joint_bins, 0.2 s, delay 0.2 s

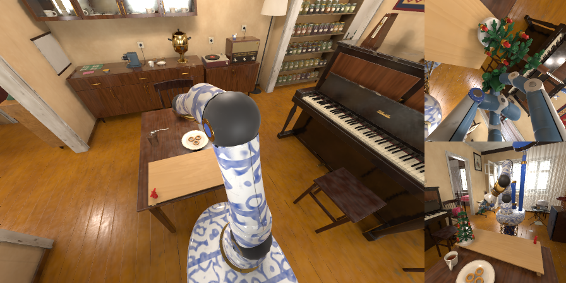R joints -18 17 -7 104 -40 71 115, 488 -69 298, 3 -64 -77, 4 -77 64, 26, tips 0 28 102, 16 7 146, -15 7 146. Torso joints 513. Base. Head -18 47. Camera 16 126 778, 65 -21 -73, -31 -95 0

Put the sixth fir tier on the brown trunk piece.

141 123 124 115 129 121 93 20 128 128 128 128 128 128 128 128 128 128 128 128 128 128 128
